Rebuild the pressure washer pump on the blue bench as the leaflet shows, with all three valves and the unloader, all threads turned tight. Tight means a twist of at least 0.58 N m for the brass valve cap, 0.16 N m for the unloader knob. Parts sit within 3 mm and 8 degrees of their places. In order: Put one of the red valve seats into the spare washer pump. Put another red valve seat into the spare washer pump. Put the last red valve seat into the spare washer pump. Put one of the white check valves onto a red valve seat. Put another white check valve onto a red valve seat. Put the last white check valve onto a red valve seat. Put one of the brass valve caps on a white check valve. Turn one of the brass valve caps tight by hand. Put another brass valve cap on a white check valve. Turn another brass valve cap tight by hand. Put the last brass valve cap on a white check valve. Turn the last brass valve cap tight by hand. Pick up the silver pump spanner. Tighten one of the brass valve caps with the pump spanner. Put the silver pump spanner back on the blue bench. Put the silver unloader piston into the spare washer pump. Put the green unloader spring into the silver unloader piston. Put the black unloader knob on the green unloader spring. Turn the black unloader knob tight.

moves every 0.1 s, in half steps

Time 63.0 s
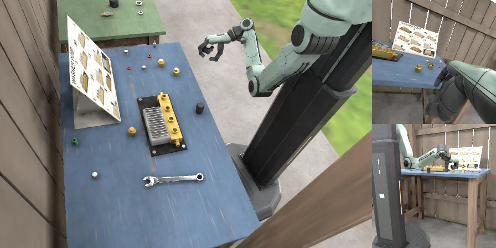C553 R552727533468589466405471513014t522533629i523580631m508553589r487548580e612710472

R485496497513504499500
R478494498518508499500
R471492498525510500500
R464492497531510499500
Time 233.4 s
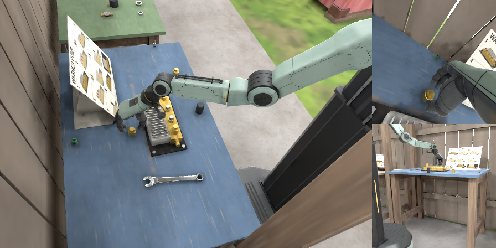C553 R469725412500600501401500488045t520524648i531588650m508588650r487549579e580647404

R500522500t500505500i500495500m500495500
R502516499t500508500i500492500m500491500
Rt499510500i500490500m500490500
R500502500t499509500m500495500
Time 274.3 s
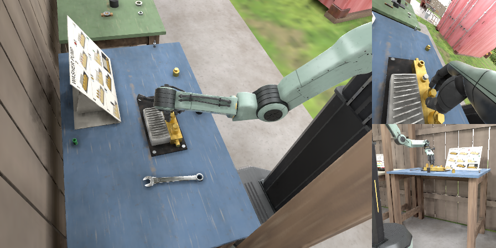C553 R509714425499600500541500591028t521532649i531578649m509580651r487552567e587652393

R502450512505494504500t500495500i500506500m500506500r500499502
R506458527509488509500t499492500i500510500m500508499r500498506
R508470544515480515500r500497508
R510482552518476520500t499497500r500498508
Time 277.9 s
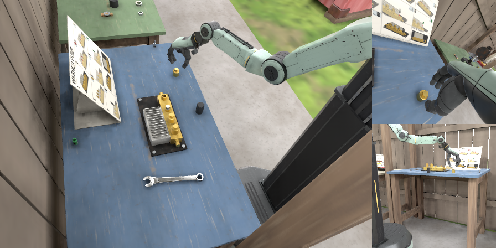C553 R516717510500600501416500554045t520524649i531588650m509588650r487548580e602649435

R486534492
R490540494
R495540498500500500500
R500532500t500502500i500497500m499499500
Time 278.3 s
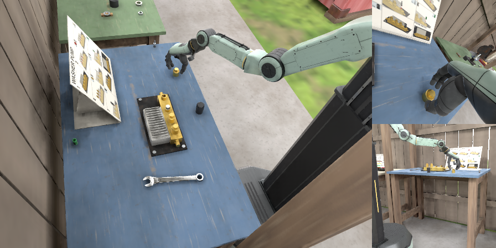C553 R513726509500600500416500554045t520524649i531588650m509588650r487548580e599647436

R502522499t500505500i500493500m499495500
R500514500t500508500i500491500m500492500
Rt500510500m500490500
R500502500t500509500i500493499m500494500
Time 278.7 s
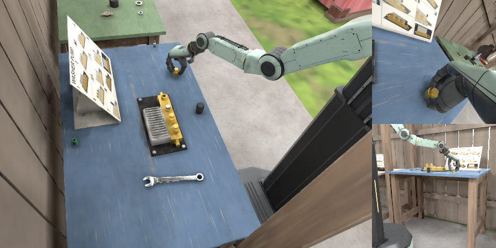C553 R513729509500600500416500554028t520533649i531579650m508580650r487548580e598647437

R500500500500498500500t500498500i500494500m500495500
Rt500502499i499497499m500499499r500500499
Rt500508498i499496499m500497499r500500497
Rt501515496i499496498m500497498r500500496
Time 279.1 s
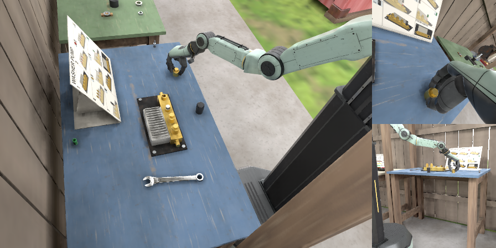C553 R513729509500600500416500554026t519533649i531577650m508578650r487548578e598646437

Rt501513497r500500496
Rt501513497i499494498m500494498r500500497
R500498500i499493498r500500497
R500488500r500500497
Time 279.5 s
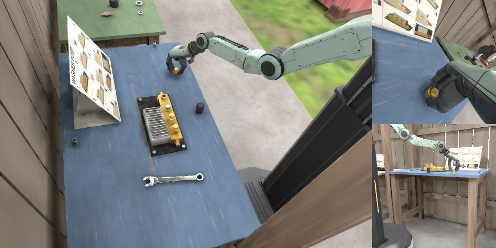C553 R513729509500600500416500554025t520534648i531577650m508578650r487548573e598646437

R501476497r500501497
R501464493504494500500r500501497
R499458485508488502500
R499464473513482507500r500501497
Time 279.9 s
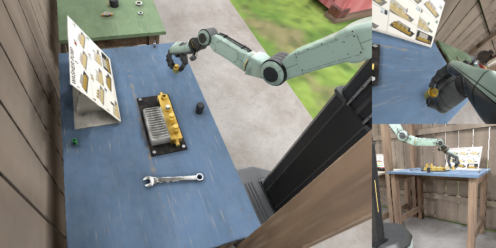C553 R513721507498600505413496548025t520534648i531577650m508578650r487549570e601650434

R498472467516476509500
R498478462519470510500
R498482462517468511500t502512497i499493499r500502499
R499486462516470512500
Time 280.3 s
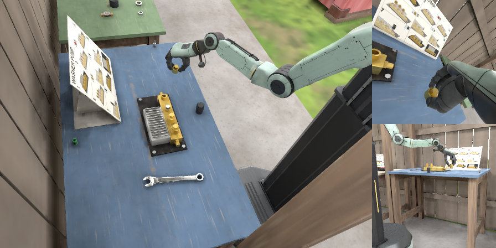C553 R512716499488598517405484526025t520534648i531577650m508578650r487551568e608656425

R499486462517470514500
R499488462516466512500
R499488462512466509500
R498488460511466508500
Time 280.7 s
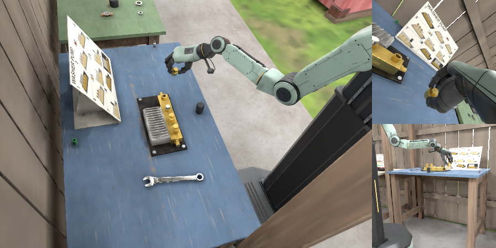C553 R511713491475594524403475500025t520534648i531577650m508578649r487552567e614660420

R497488458511464508500
R497488458509464504500
R497488458507464501500
R496488455508462498500
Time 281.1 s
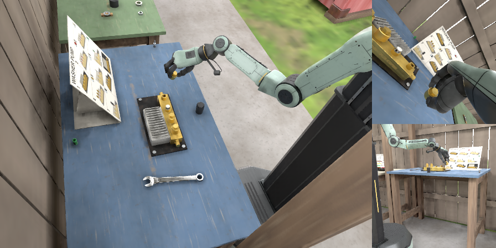C553 R511711482467591524407473475025t520534648i531577650m508578649r487552567e616661419

R494488455508462498500
R494488455509464495500
R495488453508464493500
R494488451507464492500
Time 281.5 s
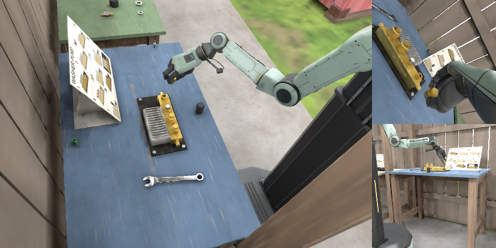C553 R509708471463591521419480445025t520534648i531577650m508578649r487552567e614660419

R494488451506464490500
R495488453505464488500
R493488454502464487500
R491490455499464487500
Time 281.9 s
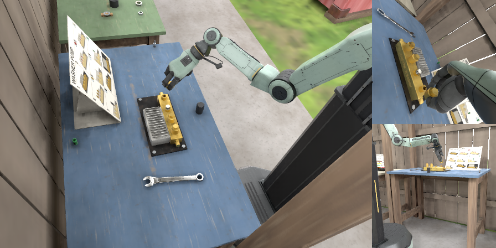C553 R508706460466593515436488424025t520534648i531577650m508578649r487552567e609658421

R492490456498464483500
R493492458496466480500
R492492461496468480500
R490492462495470478500
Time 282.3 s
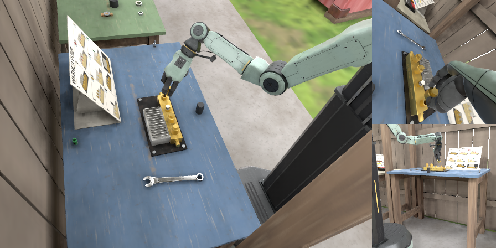C553 R507705451475597506453493412025t520534648i531577650m508578649r487552567e599653425

R490494462495470475500
R491496464495470475500
R492498465499472478500
R493502470500474479500
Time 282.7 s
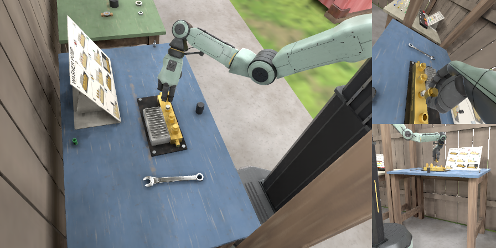C553 R505704443491600500474498404025t520534648i531577650m508578649r487552567e586644427

R493508474500478484500
R496518484500488491500t500512497
R501526493500496496500
R502518499
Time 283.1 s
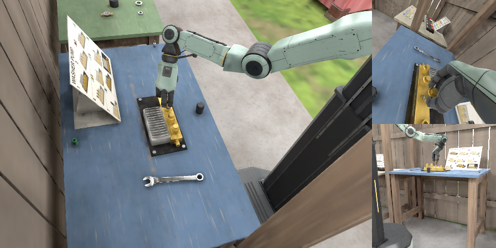C553 R505709439500600500484500401025t520534648i531577650m508578650r487552567e578638428

hold
hold
hold
R500504500
R500508500
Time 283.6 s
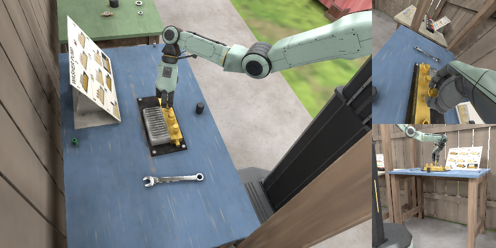C553 R505709439500600500484500401025t520534648i531577650m508578650r487552567e578638428

R500514500
R500518500
R502520499
R500520500
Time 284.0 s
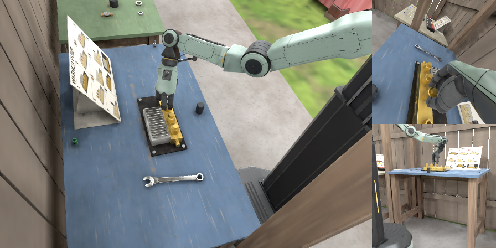C553 R505713439500600500484500401025t520534648i531577650m508578650r487552567e577637429

R500516500
R500510500
hold
hold
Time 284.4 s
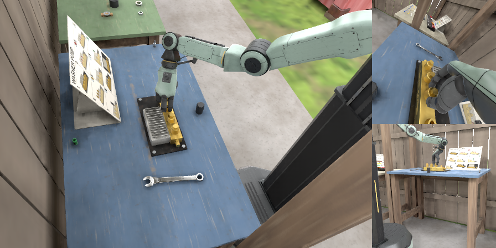C553 R505716439500600500484500401025t520534648i531577650m508578650r487552567e577636429

R500500500502524499500
R500500500502546499500
R500500500500554500500
R500500500501560502500
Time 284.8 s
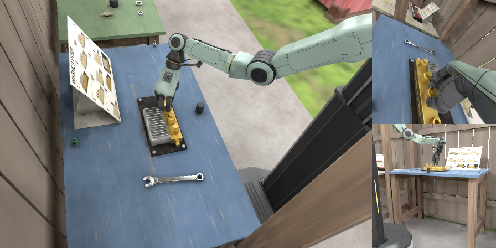C553 R505716439501600500458500409025t519534648i531577650m508578650r487552567e586645425

R500500500501568502500
R500500500501576502500
R500500500500576500500
R500500500500572500500
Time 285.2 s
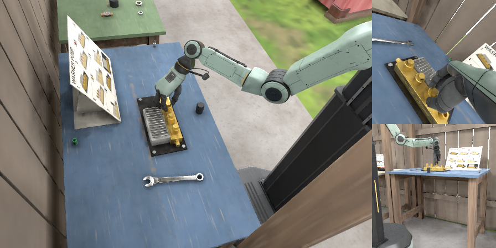C553 R505716439501600500416500445025t520534648i531577650m508578650r487552567e601656416

R500502500501570502500
R501500502501566502500
R500500500501562502500
R498500501502558499500
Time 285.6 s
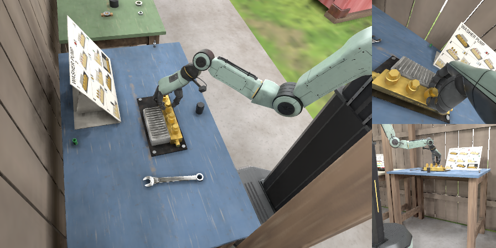C553 R505716439500600500400500493025t520534648i531577650m508578650r487552567e611662407

R500500500502556499500
R501500502501558502500
R501500502501556502500t502512497
R501500502502556499500
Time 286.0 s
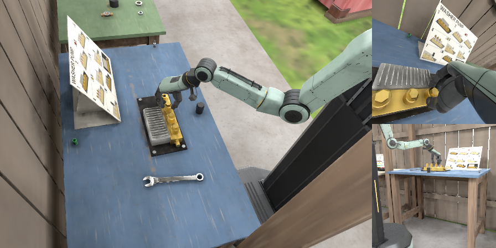C553 R505716439499600500407499536025t520534648i531577650m508578650r487552567e615664402

R499500503502556499500
R499500503500556500500
R501500502500558500500
R500500500502558499500
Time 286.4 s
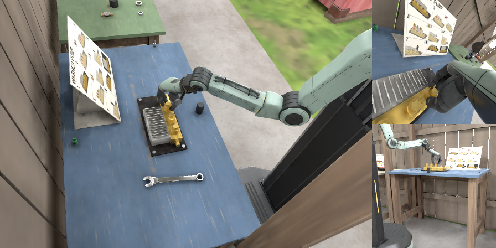C553 R505716439499600500426500568025t521533648i531577650m508577649r487552567e613663399

R500500500501558497500
R501500502499564498500
R501500502500570500500
R501500502500572500500
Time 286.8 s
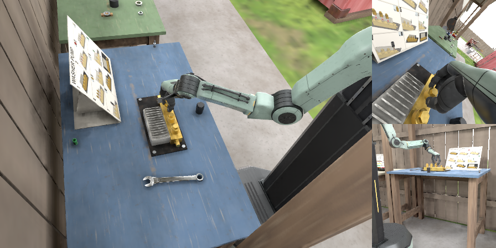C553 R505716439499600500472500596025t521533648i531576650m508577649r487552567e603660398

R501500502499576498500
R501500502499580498500
R501500502499576498500
R501500502499570498500
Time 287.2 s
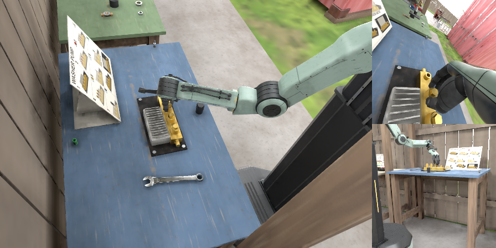C553 R505716439499600501530500595025t520533648i531576650m508577649r487552567e586651398

R501500502499564498500
R500500500496554497500t500508498i499496498m500497499
R500500500496528497500t500502500i500499500m500499500
R500500500499504498500t500499500i500501500m500501500
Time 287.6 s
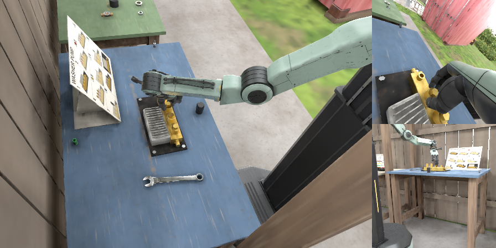C553 R505716439500600500562500578025t519532648i531576650m508578649r487552567e573641401

R500500500500492500500
R501500497498484501500t501500500i500501500m500501500
R499502498497462499500t501499500i500501500m500501500
R500502500500442500500t501497500i500504500m500504500
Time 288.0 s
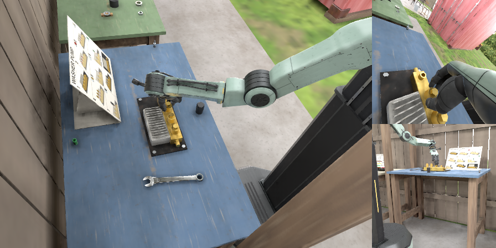C553 R505716439500600499550500587029t520531649i531578650m508579650r487552567e577645400

R502500499500436500500t500496500i500508500m500506500r500498504
R502500499500430500500i499506500r500497507
R500500500501422502500t499500500m500502500r500497508
R501502502501422502500r500499507
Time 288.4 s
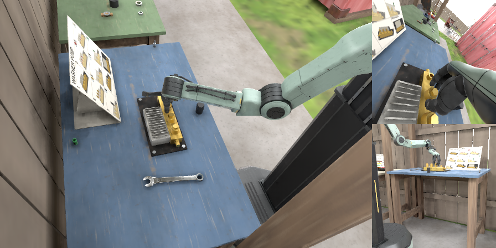C553 R505716439501600500498500600039t520527649i531585650m508585650r487549574e594656398

R501502502501426502500i500499500r500500505
R502500499499430503500r500500503
R502500499499434503500
R500500500499438503500r500500501
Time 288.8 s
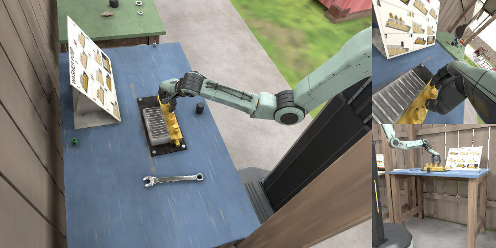C553 R505716439501600500452500588037t520528649i531584650m508585650r487549579e609662399

R500500500499440503500
R500502500498442501500
R498502501498444501500
R500500500498446501500
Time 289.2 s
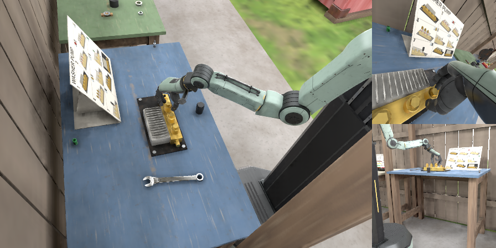C553 R505716439501600500415500553037t520528649i531584650m508585650r487549580e614664401

R500500500498446501500
R500500500498444501500
R500500500498444501500
R500500500498444501500
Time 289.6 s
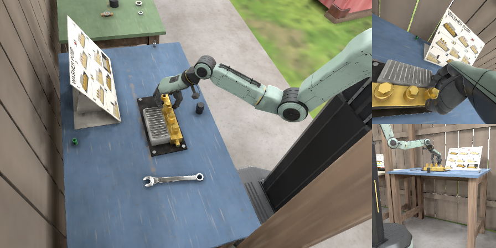C553 R505716439501600501402500518037t520528649i531584650m508585650r487549580e614663404

R498500501498442501500
R498500501498440501500
R501500502499438498500
R500500500499434498500
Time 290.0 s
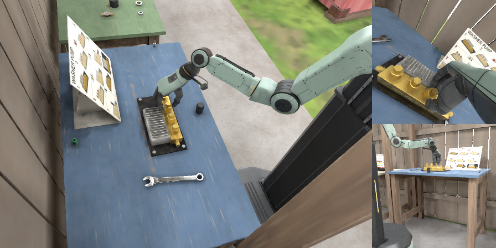C553 R505716439500600501405500468037t520528649i531584650m508585650r487549580e607660411

R500500500497430499500
R500500500497426499500
R500500500499422498500
R500498500499428498500
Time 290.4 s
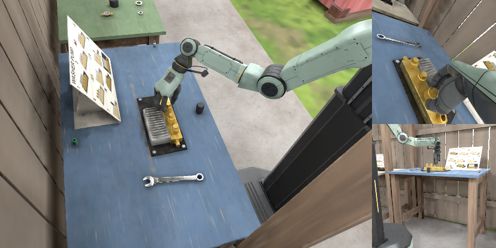C553 R505717439499600501431500427037t520528649i531584650m508585650r487549580e593651421

R500498500499440498500
R500498500499446498500
R502498499499448498500t500501500i500498500
R500498500499468498500t500505500i500494500m500496500
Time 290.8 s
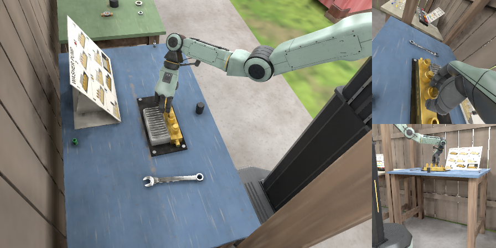C553 R505717439499600500476500403037t520528649i531583650m508585650r487549580e579639428

R500498500501494497500i500494500m500492500
R502498499501506497500t500505500i500494500m500495500
R502498499500508500500t500499500i500498499m500495500
R502500499500508500500t500502499i500497499m500499500
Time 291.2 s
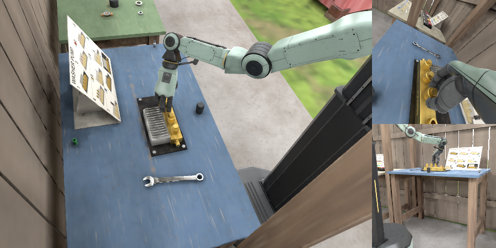C553 R505716439500600500477500403028t519531649i531578650m508578650r487549580e579638428

R500500500500510500500t501508498i499496499m500498499r500500498
R498500501500526500500t501513497i499494499m500496498r500500496
R500500500500546500500t502514497m499495498
R502500499500558500500i499493498r500500496
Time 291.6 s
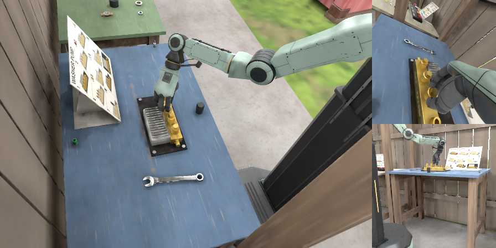C553 R505716439501600500458500409025t519533648i531577650m508578649r487549576e585644425

R502500499501564502500r500500497
R499500498501570502500r500500497
R499500498500574500500i499493498r500501497
R499500498500574500500
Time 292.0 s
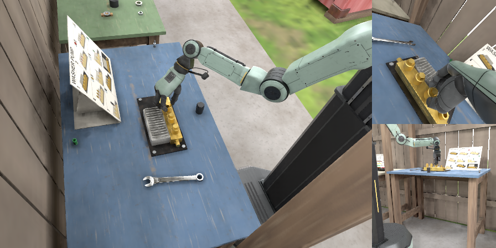C553 R505716439501600500422500437025t519533648i531577650m507577649r487549573e600656417

R499500498501570502500r500501497
R499500498501566502500
R499500498503564501500r500501497
R499500498503560501500
